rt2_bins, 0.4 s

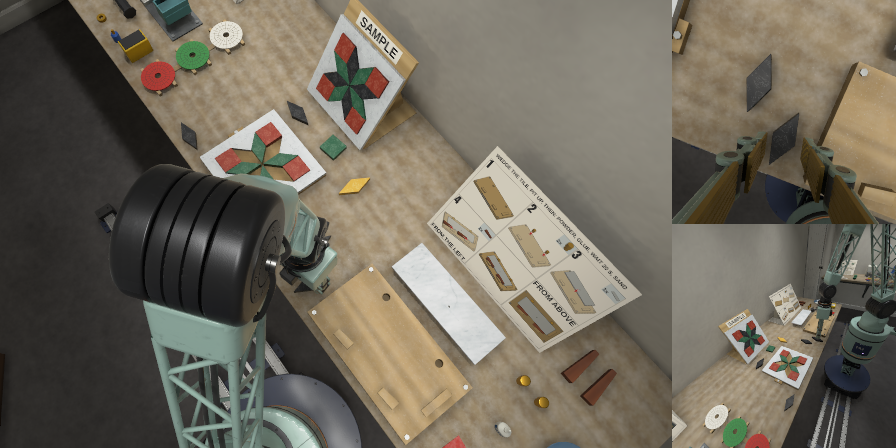R 290 -348 69, 0 0 -100, -97 -24 0, 50. Base. Camera 23 -239 1272, 27 -19 -94, -61 -79 -1

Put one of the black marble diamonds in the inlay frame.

0 128 128 105 128 128 128 182 128 128 128
